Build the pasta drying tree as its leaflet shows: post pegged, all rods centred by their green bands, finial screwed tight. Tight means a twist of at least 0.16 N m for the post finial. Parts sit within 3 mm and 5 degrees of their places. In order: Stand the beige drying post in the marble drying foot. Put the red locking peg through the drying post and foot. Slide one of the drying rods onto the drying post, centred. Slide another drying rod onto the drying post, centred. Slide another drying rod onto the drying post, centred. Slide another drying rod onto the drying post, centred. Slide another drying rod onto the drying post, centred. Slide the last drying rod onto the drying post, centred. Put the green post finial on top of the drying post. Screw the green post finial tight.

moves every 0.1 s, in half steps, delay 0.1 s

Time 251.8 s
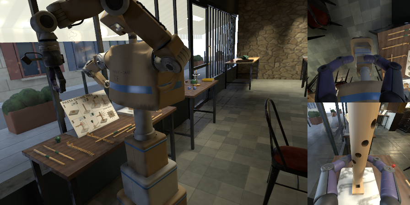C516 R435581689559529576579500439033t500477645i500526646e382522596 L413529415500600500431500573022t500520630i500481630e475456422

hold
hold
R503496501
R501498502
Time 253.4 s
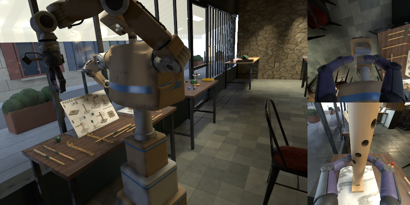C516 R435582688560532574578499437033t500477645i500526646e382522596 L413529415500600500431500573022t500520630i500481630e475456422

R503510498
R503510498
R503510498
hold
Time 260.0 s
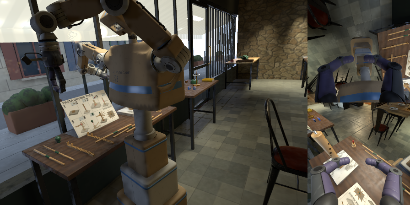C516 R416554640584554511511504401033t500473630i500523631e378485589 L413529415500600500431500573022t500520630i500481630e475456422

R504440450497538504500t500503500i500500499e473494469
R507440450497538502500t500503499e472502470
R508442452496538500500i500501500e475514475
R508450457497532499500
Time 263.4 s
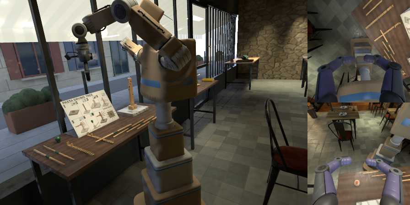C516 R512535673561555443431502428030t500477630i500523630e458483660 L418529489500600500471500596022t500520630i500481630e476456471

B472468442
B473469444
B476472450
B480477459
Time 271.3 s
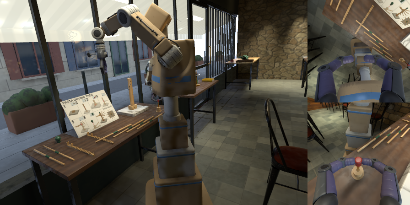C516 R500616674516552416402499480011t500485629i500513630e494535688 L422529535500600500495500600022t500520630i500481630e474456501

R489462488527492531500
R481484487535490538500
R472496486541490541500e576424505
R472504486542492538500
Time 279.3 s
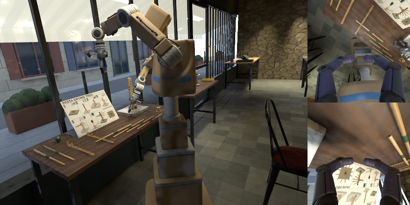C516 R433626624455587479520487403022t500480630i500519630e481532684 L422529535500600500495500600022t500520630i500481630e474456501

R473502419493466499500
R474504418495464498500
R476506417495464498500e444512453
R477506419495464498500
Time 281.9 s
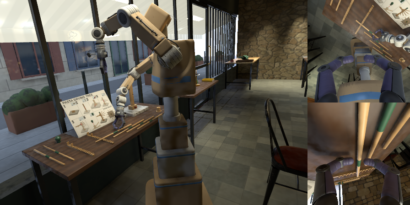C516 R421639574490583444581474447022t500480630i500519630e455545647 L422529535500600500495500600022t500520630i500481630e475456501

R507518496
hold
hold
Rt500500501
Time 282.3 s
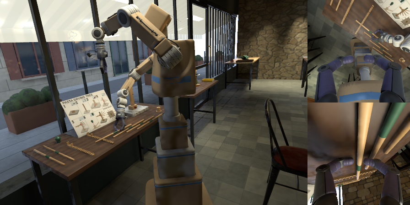C516 R422642573490583445581475447021t500481629i500519630e456547645 L422529535500600500495500600022t500520630i500481630e475456501

R503500498
Rt500505501i500496501
hold
R503500498501500497500i500495500
Rt500504500i500495500
Ri500495500
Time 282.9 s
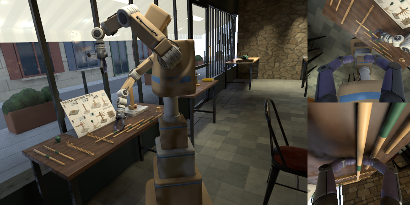C516 R421642573490583445581475447013t500485630i500515631e455547645 L422529535500600500495500600022t500520630i500481630e474456501

Rt500503500i500495500
Rt500501499i500496498
Rt500506495i500488492
Rt500511491i500481486
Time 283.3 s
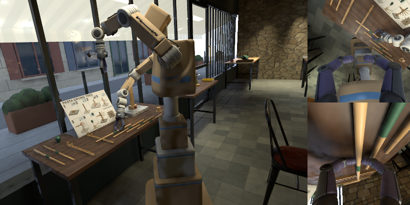C516 R422643573490583445581475447008t500487631i500512631e456547645 L422529535500600500495500600022t500520630i500481630e474456501

hold
Rt500510495i500484491
Rt500511495i500482490
Rt500512494i500480488
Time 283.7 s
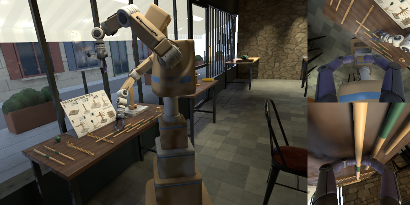C516 R422643573490583445581474447006t500488629i500511630e456547644 L422529535500600500495500600022t500520630i500481630e475456501

R502498499t500513492i500479486
hold
R502496499
R500488500t500512492e496488500
R497474504
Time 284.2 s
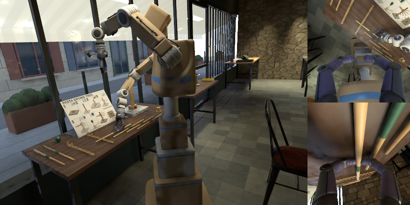C516 R422643573490583445581474447006t500488629i500511630e456547645 L422529535500600500495500600022t500520630i500481630e475456501

R496454514
R504440528500502500500t500511493i500481487
R520446548500508500500t500509495i500484490
R533456566497514499500t500510494i500482488
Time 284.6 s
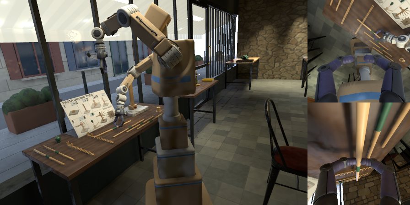C516 R422633578489583445580475445006t500488629i500510630e456539655 L422529535500600500495500600022t500520630i500481630e474456501

R545468576496518497500t500512493i500480487
R551474575498520497500t500512492i500479485
R556476574499520498500e555474573
R555474573499518498500
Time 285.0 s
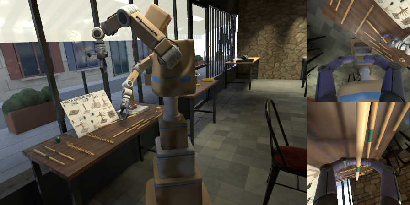C516 R431626595482583447571473435005t500488629i500510630e468534673 L423529535500600500495500600022t500520630i500481630e474456501

R558470571499516498500
R557470564499514498500
R547474551499510498500
R535480533499506498500
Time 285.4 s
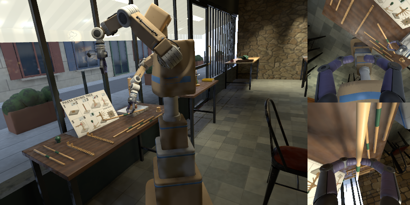C516 R442621609477583449563473427005t500488629i500510630e479529684 L422529535500600500495500600022t500520630i500481630e474456501

R519488517t500511493i500481487
Rt500507496i500486491
Rt500504498i500490495
Ri500490494
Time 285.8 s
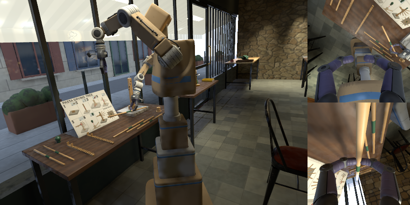C516 R446619614476583449561472426006t500488629i500510630e485526687 L422529535500600500495500600022t500520630i500481630e474456501

Rt500505497 B500500499
B503504489
B509511472
B515517457
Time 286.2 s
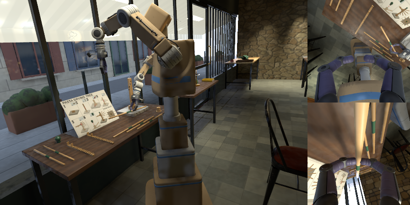C516 R447619615475582449559472424006t500487630i500510630e489526686 L422529537500600500497500600022t500520630i500481630e471456501

B519521448
B519521447
B515517457
B509510474
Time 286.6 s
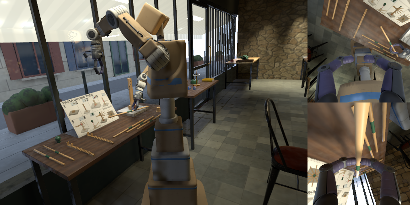C516 R448619616468583454547472416006t500487630i500510630e502526682 L412529542500600500512500599022t500520630i500481630e456456501

hold
hold
hold
hold
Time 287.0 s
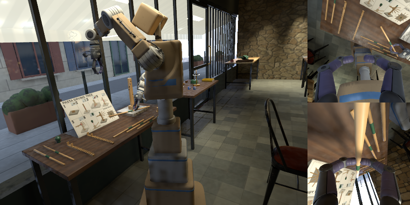C516 R450619617466583455544472415006t500487630i500510630e503526681 L411529545500600500515500599022t500520630i500481630e455456501

hold
hold
hold
hold
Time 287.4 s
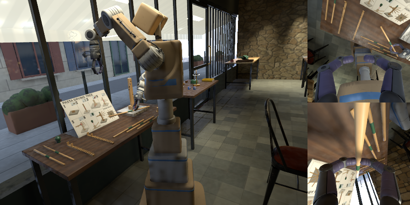C516 R449619617466583455544472415006t500487630i500510630e503526681 L410529545500600500515500599022t500520630i500481630e455456501

R520496512
R541496528
R564496544500504500500
R580494556500512500500
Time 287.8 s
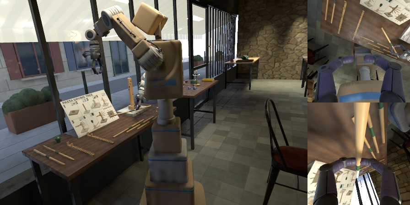C516 R454619620466583455544472415006t500487630i500510630e508524682 L411529545500600500515500599022t500520630i500481630e455456501

R586490564498522501500
R586488564497528499500
R581486562496534497500t500507497i500489494
R573484560497536499500t500506497i500490494
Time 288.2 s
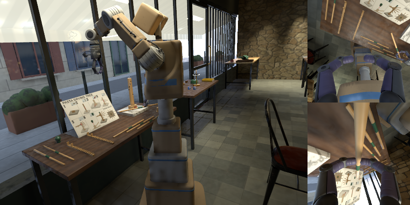C516 R472617634460583460531471409006t500487630i500510630e527515684 L411529545500600500515500599022t500520630i500481630e455456501

R567480558497536499500i500489494
R561476555497536499500t500507496e553458484
R558474554497538499500
R554472555497538499500t500506497i500490495 L503498496
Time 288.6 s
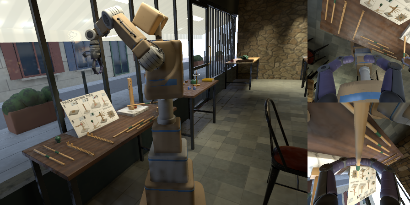C516 R486613648452582470505468405006t500487630i500510630e540504681 L411529545500600500515500599022t500520630i500481630e454456501

R549466558497536499500i500490494
R542462559497534499500
R531464551497528499500
R517468539498520501500
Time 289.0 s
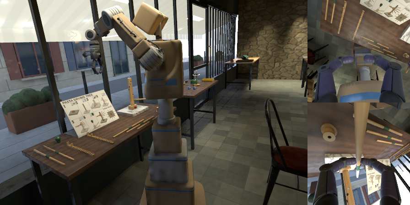C516 R497607661446582483478466408006t500487630i500510630e549494676 L411529545500600500515500599022t500520630i500481630e454456501

R509480520500510500500
R503492505
hold
hold
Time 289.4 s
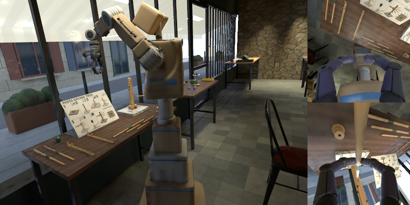C516 R499603667445582487470466411006t500487630i500510630e552490673 L411529545500600500515500599022t500520630i500481630e454456501

hold
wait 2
R500496496
hold
hold
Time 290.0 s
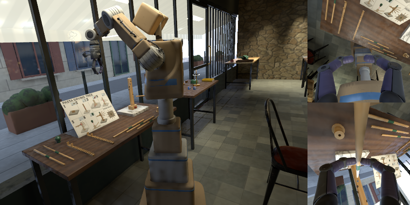C516 R499603667445582487470466411006t500487630i500510630e552490673 L411529545500600500515500599022t500520630i500481630e454456501

hold
R495494498502502503500
R487490501502504508500
R483490503502504508500
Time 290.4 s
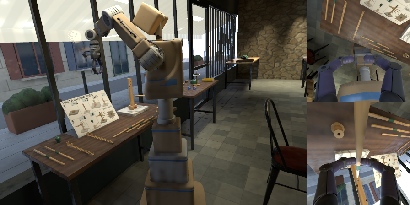C516 R497602667442581489469466411006t500487630i500510630e552490673 L411529545500600500515500599022t500520630i500481630e454456501

R488492502
R495494498502502503500
R499494498
hold
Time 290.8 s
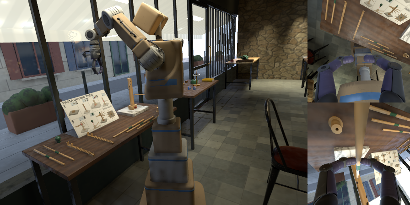C516 R495601668440580490469466411006t500487630i500510630e553490673 L411529545500600500515500599022t500520630i500481630e454456501

hold
R499498498500498500500
R494500501
R489498501
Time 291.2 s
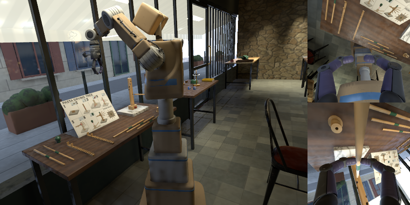C516 R495601668440580490470466411006t500487630i500510630e552490673 L411529545500600500515500599022t500520630i500481630e454456501

R485496502
R485496502
R486498503
R486498503
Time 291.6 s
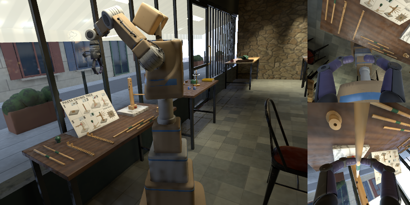C516 R491601669440580490470466411006t500487630i500510630e551492675 L411529545500600500515500599022t500520630i500481630e454456501

R486496503500500500500
hold
R499496498
hold
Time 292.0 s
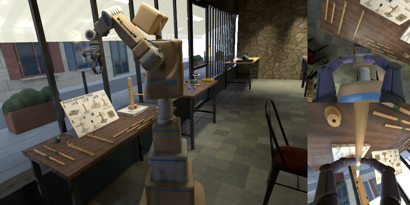C516 R489601670441580490470466411006t500487630i500510630e550492675 L411529545500600500515500599022t500520630i500481630e454456501

hold
R486498503
R468498509
R452496516e487518510
R437496522
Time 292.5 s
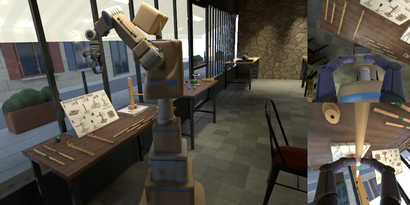C516 R485601671441580489470466411006t500487630i500510630e549493676 L411529545500600500515500599022t500520630i500481630e454456501

R428496522
R429496524
R430496523
R430496523
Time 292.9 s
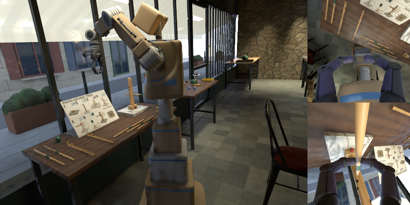C516 R468601677441580489470465411006t500487630i500510630e541500680 L411529545500600500515500599022t500520630i500481630e455456501

R430496523t500507496
R432496522t500508495i500487492
R439494518t500507496i500488493
R449494515t500506497i500490495
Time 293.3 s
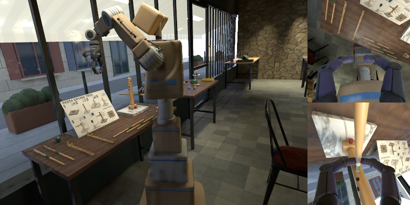C516 R452601682440580489470465411006t500487629i500510630e533506683 L411529545500600500515500599022t500520630i500481630e455456501

R465496511
R478496506
R488496502
R496498500t500507496i500488493
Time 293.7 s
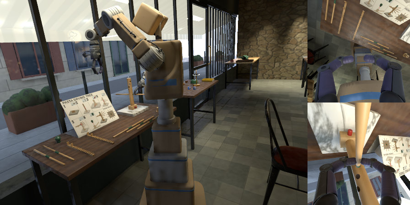C516 R445601685441580489470466411006t500488629i500510630e530508684 L411529545500600500515500599022t500520630i500481630e455456501

Rt500506497i500490494
hold
hold
hold
hold
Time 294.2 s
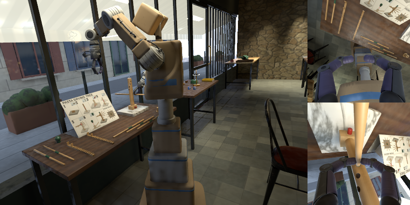C516 R445601685441580490470466411006t500487630i500510630e529509684 L411529545500600500515500599022t500520630i500481630e455456501

R503496498
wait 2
Rt500504498i500493496
Rt500501499i500497499
Rt500499500i500501500
Rt500497500i500503500
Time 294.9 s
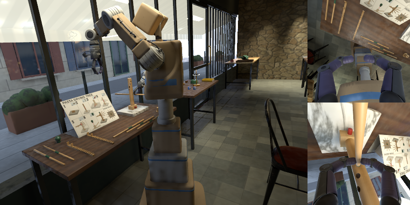C516 R445601685441580490470466411008t500487630i500511631e530509684 L411529545500600500515500599022t500520630i500481630e455456501

Rt500495500i500505500
Rt500493500i500508500
Rt500496500
Ri500504500
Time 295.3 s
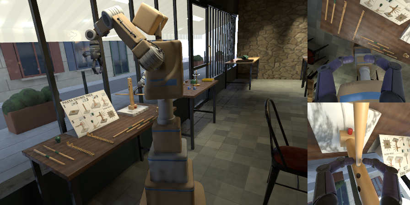C516 R445601685441580490470466411020t500481630i500517631e530509684 L411529545500600500515500599022t500520630i500481630e455456501

Ri500501500
hold
hold
hold
R514486497
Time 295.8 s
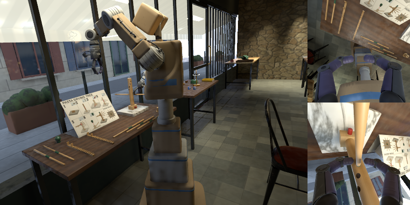C516 R445601685441580490470466411023t500480630i500519631e530509684 L411529545500600500515500599022t500520630i500481630e455456501

R527474494
R539454492
R542438485
R529434458500498500500
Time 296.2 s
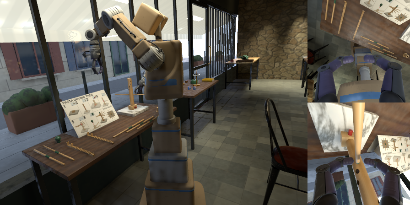C516 R451594684440580490469466411023t500480630i500519631e538501681 L411529545500600500515500599022t500520630i500481630e455456501

R507448432500494500500e525484491
R494478421503482498500e498504501
R490506416507470496500e478518510
R489522419507466496500
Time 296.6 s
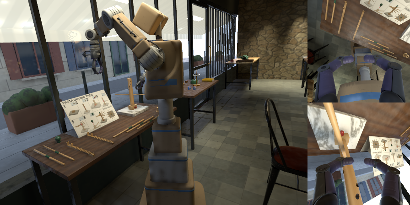C516 R453586672442580488475468409023t500480630i500519631e541499680 L411529545500600500515500599022t500520630i500481630e454456501

R489528424508464498500
R490532425511464499500
R492534424511464499500
R491536427509464500500
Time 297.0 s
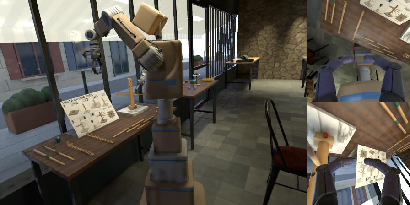C516 R450593655448583478500475403023t500480630i500519631e532505683 L411529545500600500515500599022t500520630i500481630e455456501

R488538426509464500500
R490540425509464500500
R492540429510464501500
R492542429510464501500
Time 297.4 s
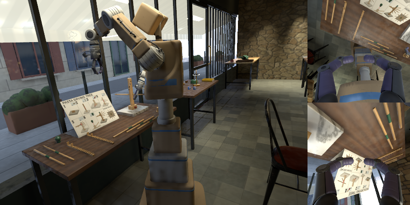C516 R447602639455585471526481405023t500480630i500519631e520515684 L411529545500600500515500599022t500520630i500481630e455456501

R491546427510464501500
R488546426509464504500
R490548425509464504500
R491550427509466504500e435550470
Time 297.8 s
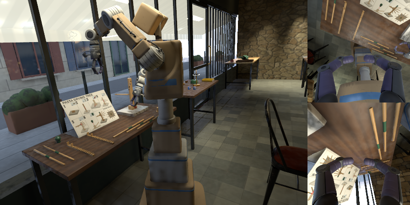C516 R445614621464586465555489417023t500480630i500519631e504530680 L411529545500600500515500599022t500520630i500481630e455456501

R491552427510466506500
R492556424508464507500
R493556426507464505500
R494546441507472505500
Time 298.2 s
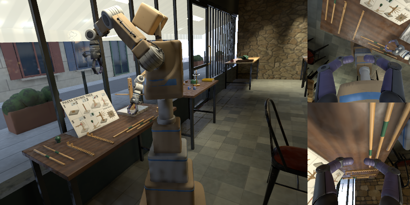C516 R443625606470587461574496432023t500480630i500519631e494539674 L411529545500600500515500599022t500520630i500481630e455456501

R498534455505480504500
R500516475502490503500
R502504492
hold
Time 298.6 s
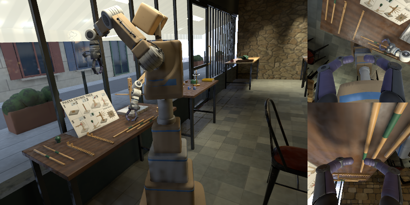C516 R442634597474588460584500445023t500480630i500519631e487546667 L411529545500600500515500599022t500520630i500481630e455456501

hold
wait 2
R501496497
R499496498
hold
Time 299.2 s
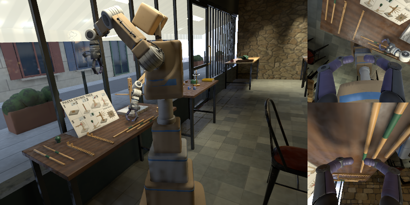C516 R442634597473588460583500445023t500480630i500519631e487546667 L411529545500600500515500599022t500520630i500481630e455456501

hold
hold
Rt500508505i500487504
hold
Rt500510504i500489505
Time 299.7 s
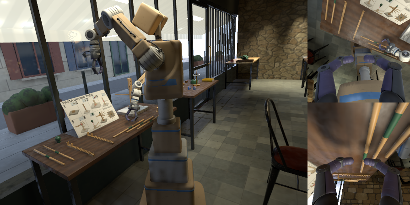C516 R441634597473588460583500445020t500481631i500518632e487546667 L411529545500600500515500599022t500520630i500481630e455456501

Rt500506502i500499506
Rt500503502i500504507
Ri500507507
Rt500499502i500507507
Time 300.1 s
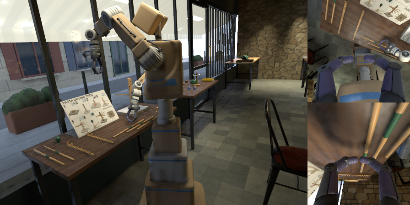C516 R441634597473588460583500445004t500491636i500511641e487546667 L411529545500600500515500599022t500520630i500481630e455456501

Rt500499502
Rt500498503
Rt500496505
Rt500492507
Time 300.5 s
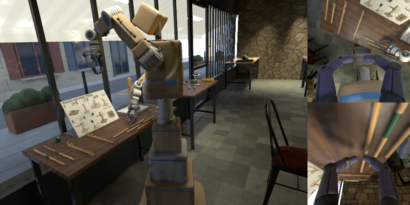C516 R441634597473588460583500445012t500489640i500518647e487546667 L411529545500600500515500599022t500520630i500481630e455456501

hold
R502498495
R502500478
R502502462
